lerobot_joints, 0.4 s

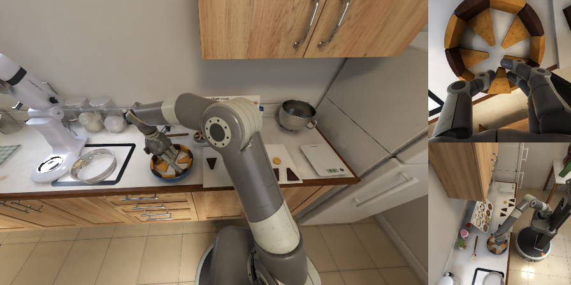R joints -39 37 27 82 -44 83 151, 404 495 92, 1 -9 -100, -27 -96 9, 21, tips 0 -20 175, 30 10 175, 0 25 179, -30 114 166. Torso joints 740. Base. Head 11 47. Camera 18 173 694, 67 13 -73, 18 -98 0
{"j1.pos": -38.9, "j2.pos": 37.0, "j3.pos": 26.8, "j4.pos": 82.0, "j5.pos": -44.0, "j6.pos": 82.7, "j7.pos": 151.1, "grip.pos": 14, "thumb_x.pos": 0.0, "thumb_y.pos": -20.2, "thumb_z.pos": 174.9, "index_x.pos": 30.3, "index_y.pos": 9.9, "index_z.pos": 174.9, "middle_x.pos": 0.0, "middle_y.pos": 24.5, "middle_z.pos": 178.6, "ring_x.pos": -30.3, "ring_y.pos": 114.0, "ring_z.pos": 165.9, "t1.pos": 739.5, "forward.pos": 0.0, "left.pos": 0.0, "turn_left.pos": 0.0, "pan.pos": 10.7, "tilt.pos": 47.1}

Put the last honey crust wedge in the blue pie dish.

{"j1.pos": -40.7, "j2.pos": 39.2, "j3.pos": 25.6, "j4.pos": 79.5, "j5.pos": -44.2, "j6.pos": 82.9, "j7.pos": 158.1, "grip.pos": 4, "thumb_x.pos": 0.0, "thumb_y.pos": -11.6, "thumb_z.pos": 171.1, "index_x.pos": 30.3, "index_y.pos": 10.7, "index_z.pos": 175.0, "middle_x.pos": 0.0, "middle_y.pos": 9.9, "middle_z.pos": 174.3, "ring_x.pos": -30.3, "ring_y.pos": 119.3, "ring_z.pos": 160.8, "t1.pos": 739.4, "forward.pos": 0.0, "left.pos": 0.0, "turn_left.pos": 0.0, "pan.pos": 10.6, "tilt.pos": 47.1}
